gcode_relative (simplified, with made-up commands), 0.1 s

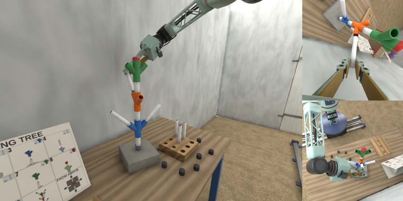R 1148 -33 482, 24 71 -66, -39 69 61, 19. Camera 511 494 534, 63 -73 -27, -75 -66 1

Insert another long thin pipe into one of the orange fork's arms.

G91 G1 X-2.3 Y1.8 Z-2.9 A0.0 B0.0 C0.0 S0.0
